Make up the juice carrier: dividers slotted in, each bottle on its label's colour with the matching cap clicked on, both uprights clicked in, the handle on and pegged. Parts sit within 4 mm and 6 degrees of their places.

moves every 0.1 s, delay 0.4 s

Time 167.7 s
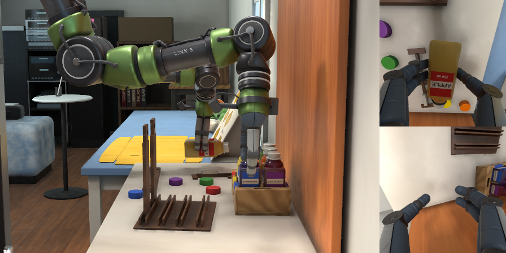C509 R528564547498595532502468595045t500468645i512531647m488531646e445516561 L507583703495600500518501598041t500529644i512471646m488471646e419524680

R494482587522483499500 L509459449493538491500
R491480587523483499500 L512459449493539493500
R489477586526483498500 L512460449492539493500
R488474584529483498500 L510461450492537491500
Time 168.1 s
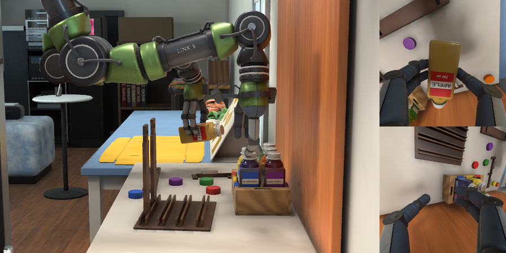C509 R528559574491586550485449585045t500468645i512531647m488531646e446516566 L505569688508600495555500584041t500529644i512471646m488471646e405524679

R488469581532484497500 L509466456492532490500
R489466577533486496500 L508471465492526490500
R490467567531489496500 L506479476493518492500
R493471554527492496500 L504486485495511494500
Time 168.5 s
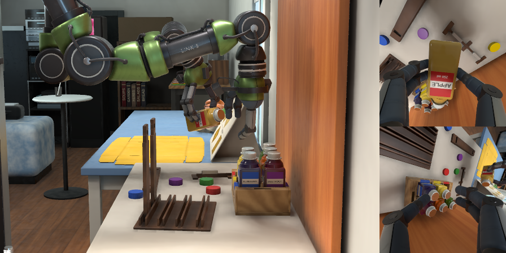C509 R525552601481571568471430565045t500468645i512531647m488531646e446516571 L509558672511598483584500555041t500529644i512471646m488471646e404524679

R496478538520495497500 L502492492497506496500
R498485524513498498500
R499491513
R498495506504500500500
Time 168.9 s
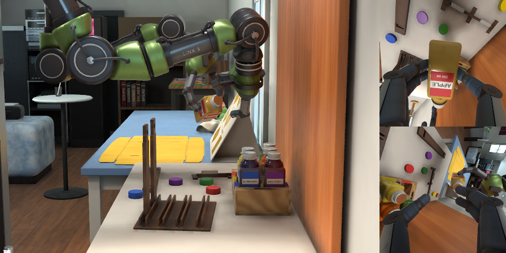C509 R522542623473548584461415536045t500468645i512531647m488531646e446516573 L511550663515595474594495534041t500529644i512471646m488471646e404524679

hold
R499499500
hold
hold
